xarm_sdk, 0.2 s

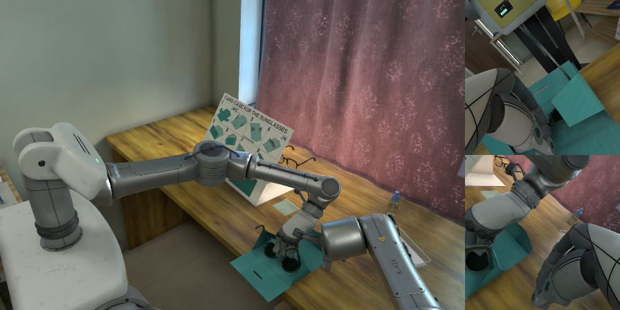R 602 -179 870, 2 10 -99, 92 38 6, 0, tips 19 47 119, 20 57 120, 7 48 71, -11 45 63. L 603 -27 765, -15 -2 -99, 98 11 -15, 0, tips 18 -42 123, 19 -57 123, 7 -48 69, -11 -46 62. Base. Camera 13 -552 1565, 51 69 -51, 81 -59 2
right.set_servo_cartesian([601.8, -179.5, 869.6, 176.8, -5.0, 112.9])
right.set_gripper_position(0)
right.move_thumb(19.3, 46.7, 119.0)
right.move_index(20.2, 56.7, 120.0)
right.move_middle(7.1, 48.1, 70.5)
right.move_ring(-11.2, 45.3, 62.8)
left.set_servo_cartesian([602.7, -27.3, 765.4, -171.3, 0.0, 96.3])
left.set_gripper_position(0)
left.move_thumb(18.2, -42.1, 122.5)
left.move_index(19.5, -57.4, 123.2)
left.move_middle(7.1, -48.0, 69.5)
left.move_ring(-10.6, -45.8, 62.1)
base.move(0.0, 0.0, 0.0)

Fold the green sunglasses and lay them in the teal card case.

right.set_servo_cartesian([601.7, -179.5, 869.6, 176.8, -4.9, 112.9])
right.set_gripper_position(4)
right.move_thumb(20.8, 54.7, 115.5)
right.move_index(22.0, 48.7, 116.1)
right.move_middle(7.1, 48.9, 68.1)
right.move_ring(-11.2, 46.2, 60.7)
left.set_servo_cartesian([601.3, -27.1, 759.3, -173.4, 0.2, 96.6])
left.move_thumb(18.8, -45.9, 121.1)
left.move_index(20.1, -53.7, 121.7)
left.move_middle(7.1, -48.1, 69.5)
base.move(0.2, -0.1, 0.0)
